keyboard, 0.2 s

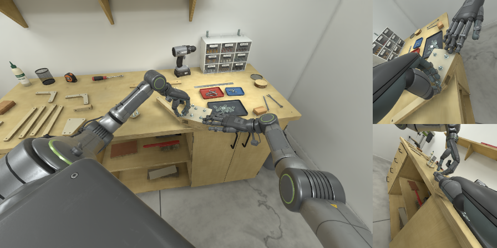R 175 634 565, -33 92 20, -80 -39 46, 27, tips 66 123 89, 30 164 123, 4 172 131, -20 166 123, -47 145 104. L -28 565 662, -1 100 0, -85 -1 -53, 17, tips 18 -38 148, 29 -73 150, 7 -73 149, -12 -49 75, -26 -48 69. Camera 1545, 0 70 72, 100 0 0

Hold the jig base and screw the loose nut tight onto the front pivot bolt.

R> x15 middle 1 0 0 L> d1 q17 x1 ring 0 0 1
